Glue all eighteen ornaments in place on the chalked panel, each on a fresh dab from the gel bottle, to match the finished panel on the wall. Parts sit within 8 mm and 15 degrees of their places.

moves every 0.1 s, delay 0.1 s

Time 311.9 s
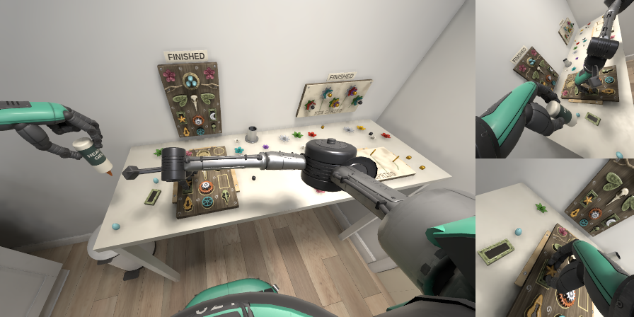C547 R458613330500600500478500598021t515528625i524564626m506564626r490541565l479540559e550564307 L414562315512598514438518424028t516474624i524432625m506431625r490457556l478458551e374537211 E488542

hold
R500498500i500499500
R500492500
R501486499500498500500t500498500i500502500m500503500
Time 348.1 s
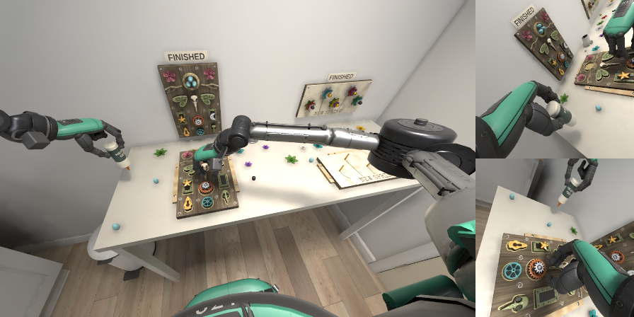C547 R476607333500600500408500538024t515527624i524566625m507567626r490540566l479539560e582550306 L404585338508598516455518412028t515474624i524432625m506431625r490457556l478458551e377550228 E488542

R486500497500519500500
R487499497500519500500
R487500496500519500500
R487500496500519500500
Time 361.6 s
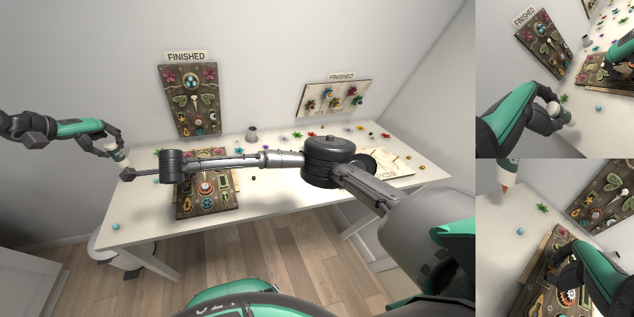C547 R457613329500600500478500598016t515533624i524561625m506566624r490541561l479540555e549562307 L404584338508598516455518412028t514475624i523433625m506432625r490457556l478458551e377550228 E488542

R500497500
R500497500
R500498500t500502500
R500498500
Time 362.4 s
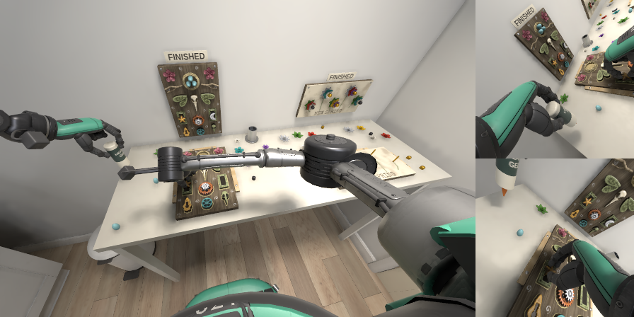C547 R457612329500600500478500598011t515535624i523559625m506565625r491540565l478539558e549561308 L404584338508598516455518412028t514475624i523433625m506432625r490457556l478458551e377550227 E488542

Rt500505500i500493500m500495500
Rt500501500i500497500
R500500500t500490500i500509499m500503500
Rt500486500i500515499m500509499
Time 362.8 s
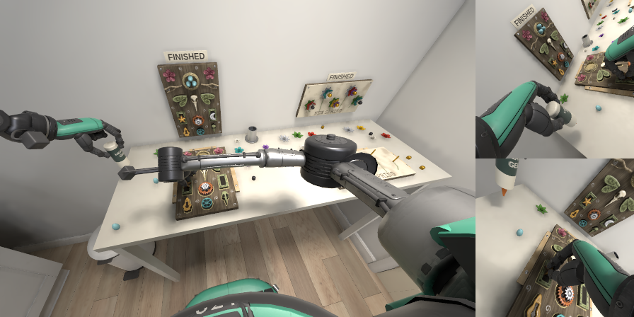C547 R457612329500600500478500598001t515540625i524553627m506560626r491540566l478539559e549561308 L404584338508598516455518412028t514475624i523433625m506432625r490457556l478458551e377550227 E488542

Ri501517499m500510500
Ri500508499m500505500
Rm500501500
Ri500499500m500499500 Lt501491498i500504499
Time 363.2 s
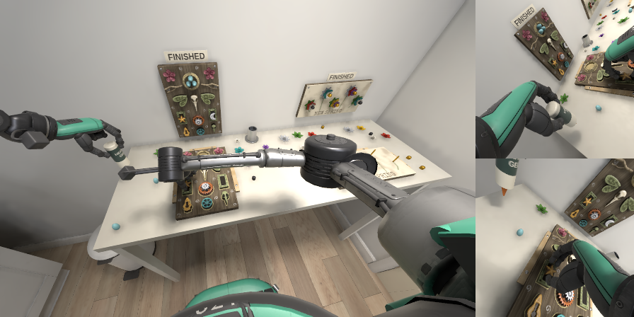C547 R457612329500600500478500598027t515527625i524569625m506569625r491540566l478539559e549562308 L404585338508598516455518412028t514475624i523433625m506432625r490457556l478458551e377550227 E488542

hold
Rm500499500
Ri500499500
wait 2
R501494500 L505499499
R503487501t500499500i500501500m500501500 L512499499
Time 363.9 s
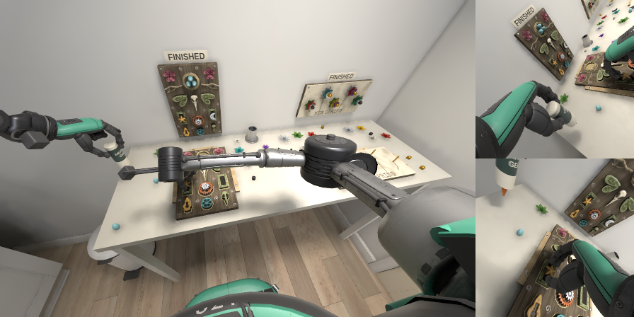C547 R457612329500600500478500598026t515526625i524567625m506568625r491540566l478539559e549562308 L404584338508598516455518412028t515475624i524433625m506432625r490457556l478458551e377550227 E488542

R515485506500502500500t500497500i500503500m500503500 L525499498
R532488514500503500500 L538499498499500500500
R545492520500505500500e540494501 L548499498499500501500
R550497522500505500500e543493499 L552499498499500501500
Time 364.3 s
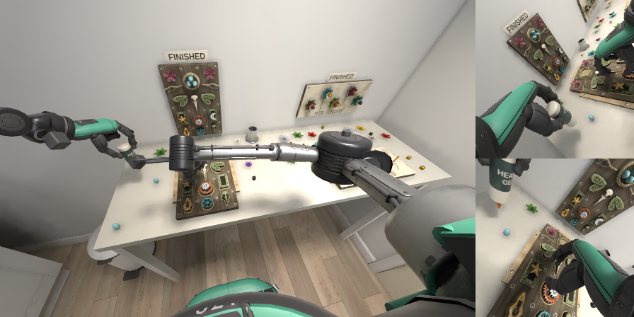C547 R467606333500600500482500598031t515524625i524570625m506571625r491540566l478539559e556560309 L417585337508599515455517412028t515475624i524433625m506432625r490457556l478458551e378551229 E488542

R551499523500505500500e544494495 L553499497
R550500523500506500500e543495492 L552499496499501500500
R550500522500506500500e540494490 L552499496499501500500
R550501522500505499500e539493488 L553500497499500501500
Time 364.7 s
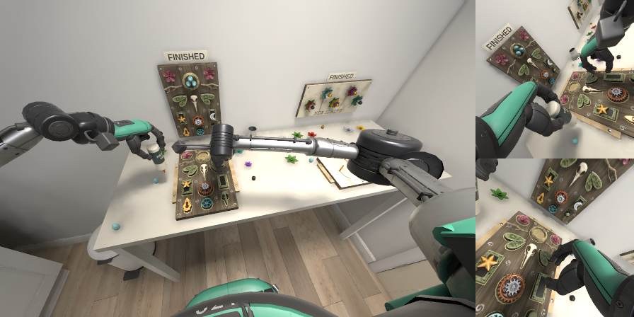C547 R491606345499600500491500600032t515523625i524570625m506571625r491540566l478539559e579556306 L443584336507599513455515412028t515475624i524433625m506432625r490457556l478458551e382556240 E488542

R551500523500505499500 L553499497499500501500
R551499523500506500500 L553499497
R551500523500506500500 L552500497499500500500
R550500523500505500500 L552500497498500500500
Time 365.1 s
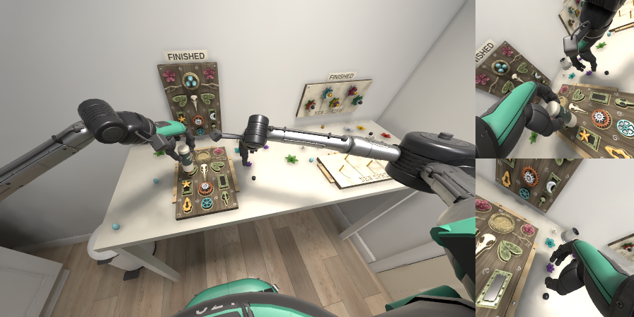C547 R511606354500600500498500600032t515523625i524570625m506571625r491540566l478539559e591554301 L463585335506599512455514412028t515475624i524433625m506432625r490457556l478458551e388560250 E488542

R550499523500505500500e525489484 L550502497499501501500
R550500522500506500500e523488484 L546505497
R550499523500506500500 L534508498499500500500
R550500523500506500500 L520512498
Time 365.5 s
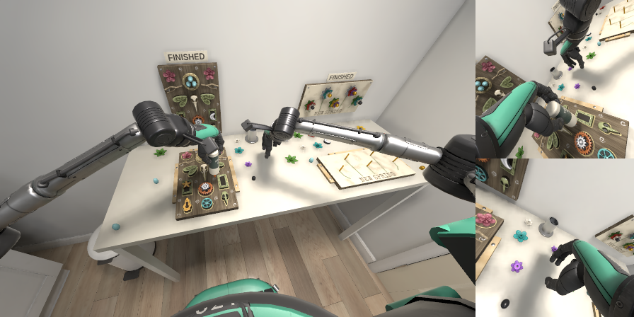C547 R536606365500600500508500600032t515523625i524570625m506571625r491540566l478539559e605549292 L485587334505599510454511412028t515475624i524433625m506432625r490457555l478458551e402565264 E488542

R550499523500506500500 L509513499500500500500
R550499522500505500500 L503510499
R550500523501505500500 L500506500
R550500523501506499500
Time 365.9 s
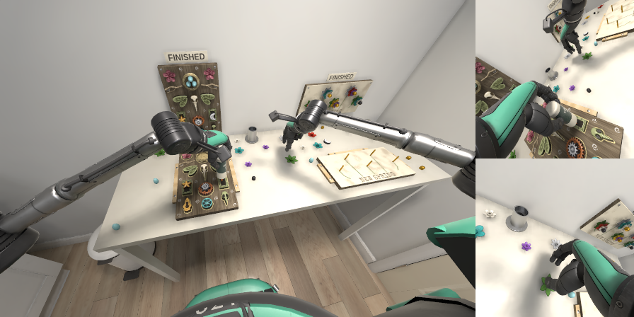C547 R556606374499600500515501599032t515523625i524570625m506571625r491540566l478539559e610548287 L488592334505599510454511412028t515475624i524433625m506432625r490457556l478458551e404567265 E488542

R551500523500506499500 L500496500
R550499523500505500500e503494498 L500490499e498493504
R550499523501505500500 L500486499
R551499523501506500500 L499486500
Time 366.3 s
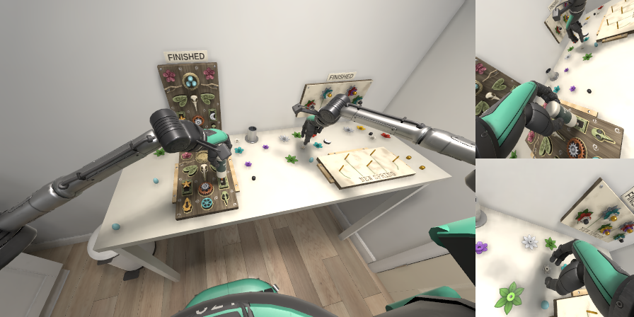C547 R578606384500600499523501597032t515523625i524570625m506571625r491540566l478539559e612546285 L488589334505599510454511412028t515475624i524433625m506432625r490457556l478458551e403566265 E488542

R550503523500506500500 L500489500
R550507523500506500500
R546513522501506499500
R542519520501506499500
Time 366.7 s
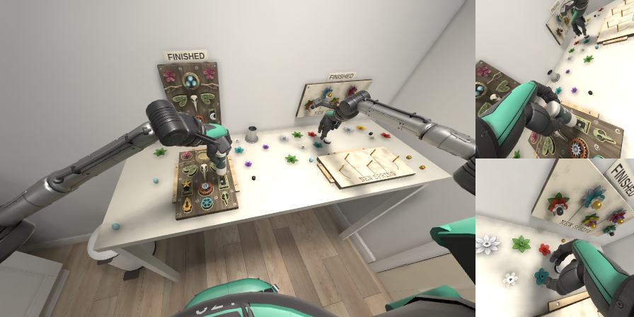C547 R600608395499600499532501595032t515523625i524570625m506571625r491540566l478539559e609547288 L488586334505599510454511412028t515475624i524433625m506432625r490457555l478458551e403564266 E488542

R532519515501504499500
R520514509501503500500
R509508504 Lt502491498m500504498
hold
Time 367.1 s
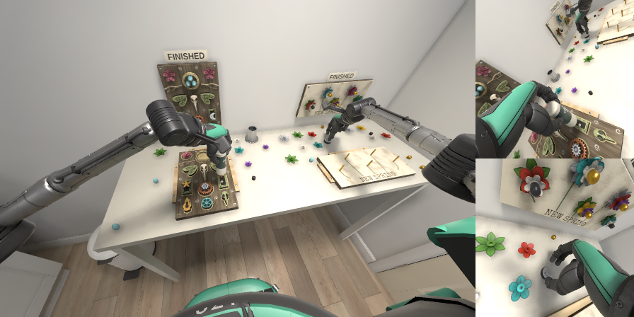C547 R612615400499600499537501593032t515523625i524570625m506571625r491540566l478539559e603550293 L488586334505599510454511412028t515475624i524433625m506432625r490457556l478458551e403564266 E488542

hold
R500500500
hold
hold
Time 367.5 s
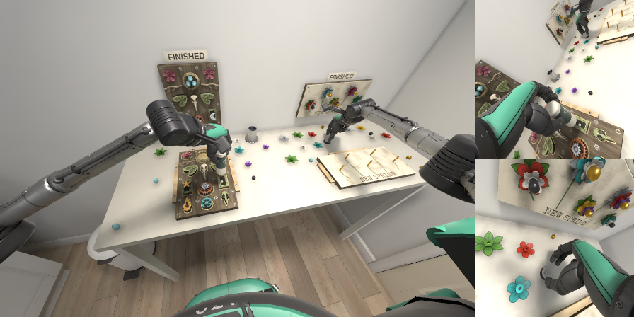C547 R612616400500600500537500593032t515523625i524570625m506571625r491540566l478539559e602551294 L488586334505599510454511412028t516475624i524432625m506432625r490457555l478458551e403564266 E488542

hold
R499500499500506499500 L493498498
R499500499500513499500 L485497497
R498500499500515500500 L472497495
R499500498500515500500e496497505 L461498492
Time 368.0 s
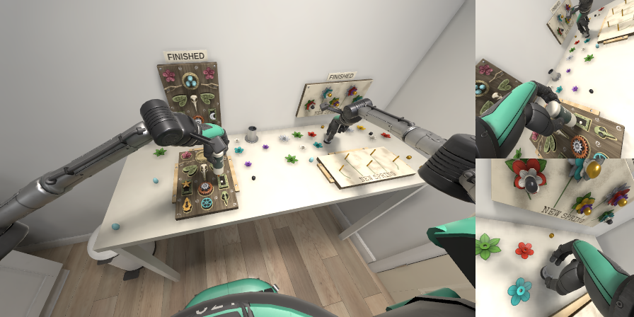C547 R612616400500600500546500589032t515523625i524570625m506571625r491540566l478539559e601551294 L485585334505599510454511412028t516475624i524432625m506432625r490457555l478458551e401564264 E488542

R499500498500515500500 L454498490
R498500498500515500500 L451498489
R499501498500515500500 L450499489
R500502498500514500500 L450499489t500491498m500503500
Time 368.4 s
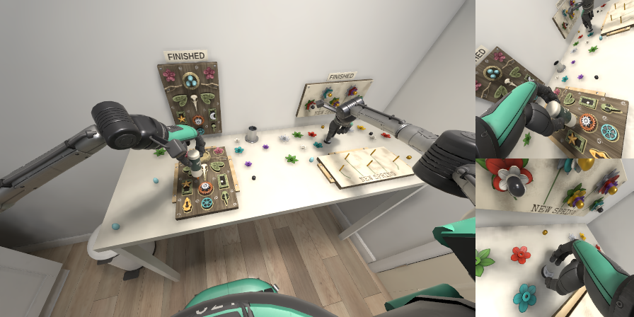C547 R612616399500600500565500576032t515523625i524570625m506571625r491540566l478539559e599550296 L466584329505599510454512412028t516475624i524432625m506432625r490457555l478458551e389561250 E488542

R499507499499509500500 L450499490
R500512499 L450500490
R500511500 L453500490e485477463
R500507500t500504500i500497500m500497500 L458499491
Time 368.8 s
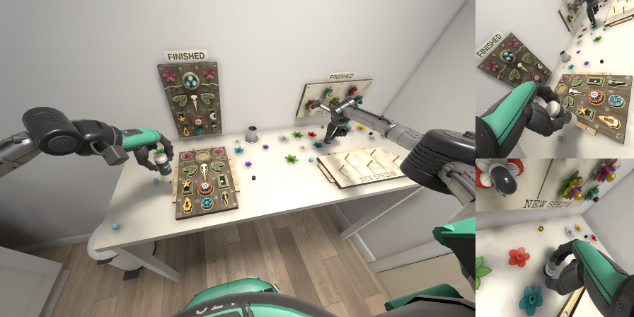C547 R612619399499600500575501566032t515523625i524570625m506571625r491540566l478539559e596552298 L444584325505599510454511412028t515475624i524432625m506432625r490457555l478458551e379554233 E488542

Rt500506500i500495500m500495500 L469499493
Rt500506500i500495500m500495500 L480500496
Rt500505500i500495500m500495500 L491500499
Rt500505500i500495500m500495500 L498500500
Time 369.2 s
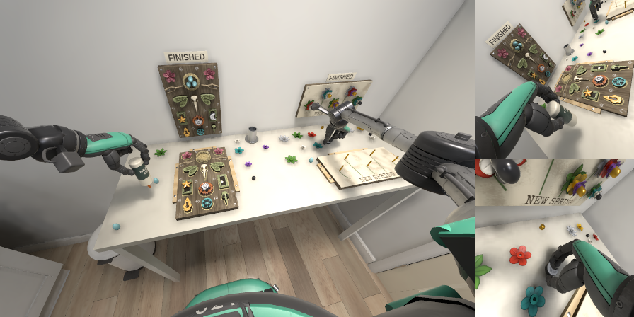C547 R612621399500600500575500567023t515528625i524567625m506566625r491540566l478539559e595553299 L430584322505599510454512412028t515475624i524432625m506432626r490457555l478458551e376547222 E488542

Rt499500500i500494500m500495500
Rt500504498i499498499m500499499
R500502499t500506498r499500498l501500498
Rt501508498i499498499m500498499r500500497
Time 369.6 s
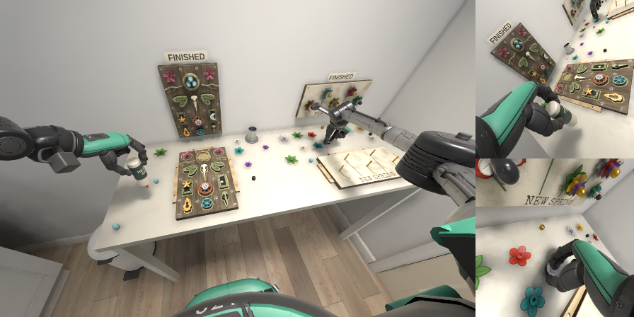C547 R612621399500600500575500567020t515528625i524563626m506563626r491540566l478539559e595553299 L429585321505599510454511412028t515475624i524432625m506432626r490457555l478458551e375547222 E488542

Rr500500497l501500497
Ri500497500r500500497
R500500500
R500494500r500501498l500501499
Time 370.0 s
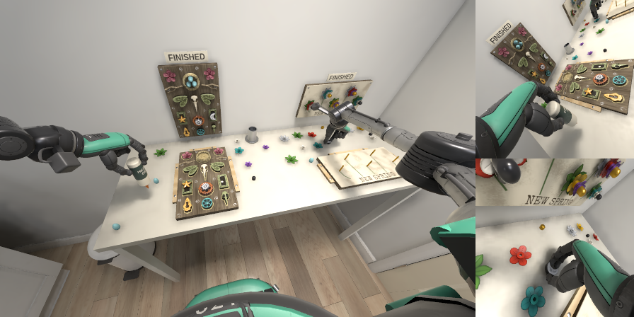C547 R612621399500600500575500567018t515531624i523564625m507564625r490540562l479539556e595553299 L429585321505599510454511412028t515475624i524432625m506432626r490457555l478458551e376547222 E488542

R498486499
R489477494500501500500
R477474487500503500500
R465480481500505500500
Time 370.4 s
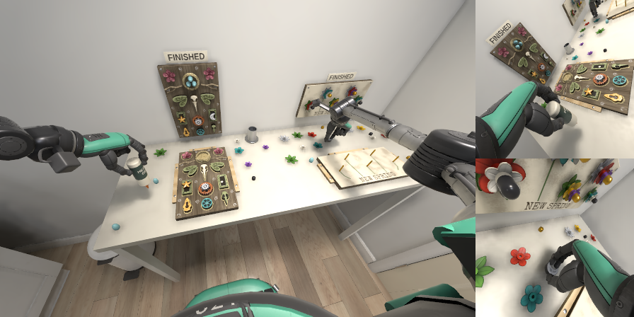C547 R609616398500600500575500566018t515530624i523564626m507564625r490541561l479540555e598550297 L429585321505599510454511412028t515475624i524432625m506432626r490457555l478458551e375547221 E488542

R456490477500506500500 Lt499491498m500504498
R452497475499506500500e504498498
R451499475499506500500e500497501
R451499475499506500500
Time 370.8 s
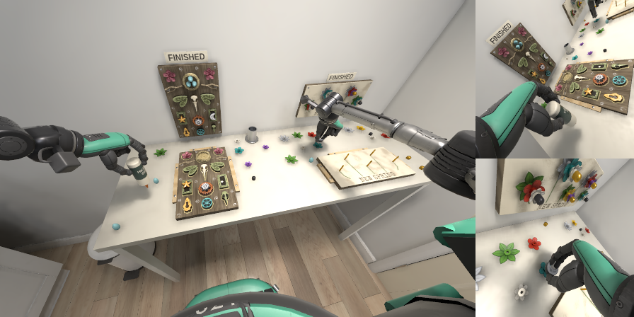C547 R592610389500600501580499560018t515530624i523564626m507564625r490541561l479540555e603548294 L429584321505599510454511412028t514475624i524432625m506432625r490457555l478458551e375547222 E488542

R451499475499506500500 L500499500
R451500475499506500500
R451501475499507500500
R451501475499507501500 Lt502491498
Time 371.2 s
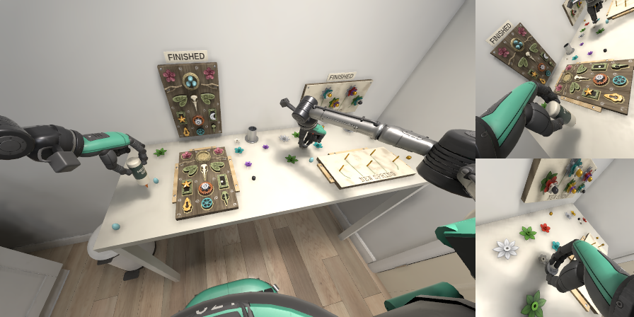C547 R571610378501600501585499552018t515530624i523564626m507564625r490541561l479540555e600550296 L429584321505599510454511412028t514475624i524432625m506431625r490457555l478458551e375547222 E488542

R451500476499506501500e481505512
R451499476499506500500
R452499475499506500500
R452500475499506500500
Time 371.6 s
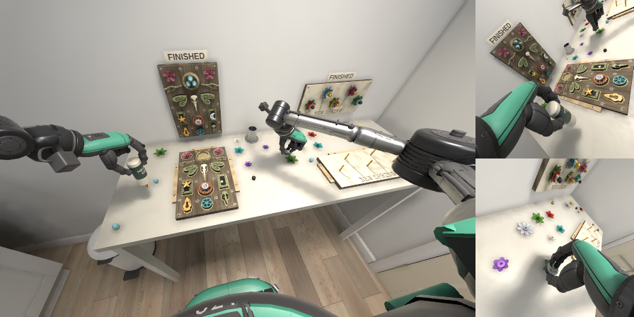C547 R550610367500600500590500543018t515530624i523564626m507564625r490541561l479540555e592553301 L429584321505599510454511412028t515475624i524432625m506432625r490457555l478458551e375547222 E488542

R452500476499506500500e469504513
R452500476500506500500e468494515
R452500476500506500500e465487516
R453500475499506500500e462485515
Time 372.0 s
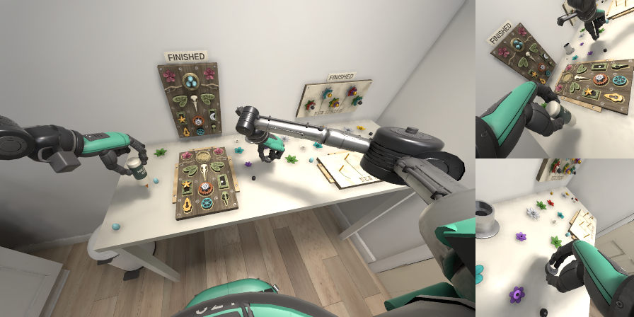C547 R528610356500600501594500535018t515530624i523564626m507564625r490541561l479540555e579554306 L429584321505599510454511412028t515475624i524432625m506432625r490457555l478458551e375547222 E488542

R453499476499506500500e460484512
R453499476499506500500e457483510
R453499476499506500500e455482507
R455500476500506500500e455483503
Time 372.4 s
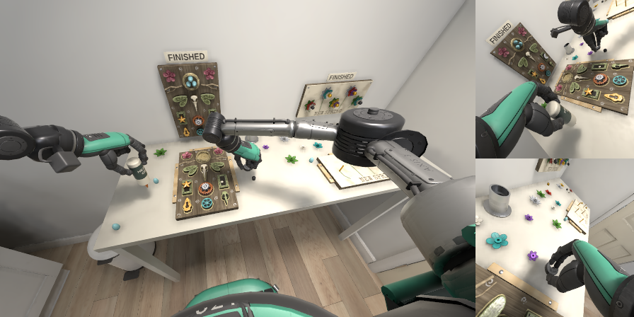C547 R508610346500600500597500526018t515530624i523564626m507564625r490541561l479540555e561547312 L429584321505599510454511412028t515475624i524432625m506432625r490457555l478458551e375547222 E488542

R459499479500506500500e457482499
R470499484500504500500e466486498
R481499490500502501500e480494498
R492500496499501501500e492499499
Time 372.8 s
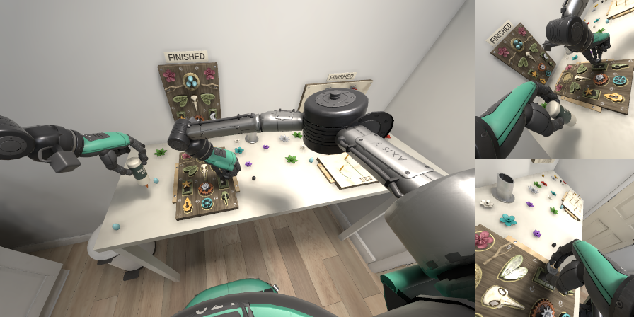C547 R490610337501600501598499518018t515530624i523564626m507564625r490541561l479540555e543540312 L429584321505599510454511412028t515475624i524432625m506432625r490457555l478458551e376547222 E488542

hold
R501500500
hold
hold
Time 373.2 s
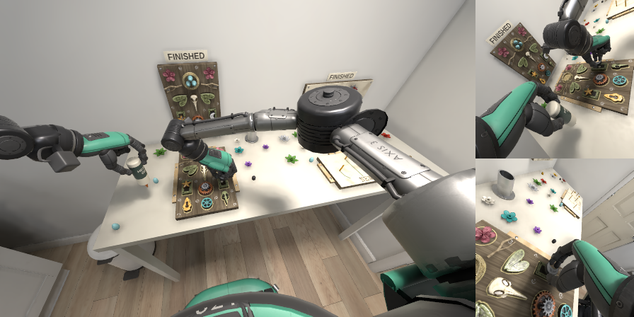C547 R488610335500600500599500517018t515530624i523564626m507564625r490541561l479540555e541539311 L429584321505599510454511412028t515475624i524432625m506432625r490457555l478458551e375547222 E488542

R500502499500496500500t500504499i500498499
R500504498500492500500r500500501
R501506498500494500500l500500501
R501507499t500503500i500499500
